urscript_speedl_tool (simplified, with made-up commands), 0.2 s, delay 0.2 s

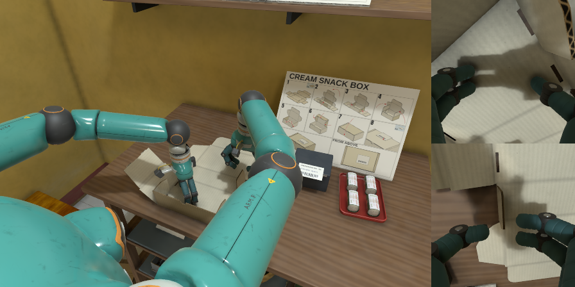R 59 592 664, -10 99 4, -90 -10 43, 28, tips 0 -24 129, 12 22 130, -12 21 130. L -122 661 632, 0 100 0, -40 0 92, 66, tips 0 42 142, 12 -41 142, -12 -41 142. Base. Camera 676, -2 59 80, 100 4 0

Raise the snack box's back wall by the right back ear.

right: speedl(in_tool([0.000, -0.007, 0.070, 0.00, 0.00, 0.00]), a=5)
right: rq_move(195)
right: set_thumb([0.000, 0.000, 0.000])
right: set_index([0.000, 0.000, 0.000])
right: set_middle([0.000, 0.000, 0.000])
left: speedl(in_tool([0.000, 0.000, 0.000, 0.00, 0.00, 0.00]), a=5)
left: rq_move(127)
left: set_thumb([0.000, 0.000, 0.000])
left: set_index([0.000, 0.000, 0.000])
left: set_middle([0.000, 0.000, 0.000])
set_base([0.000, 0.000, 0.00])
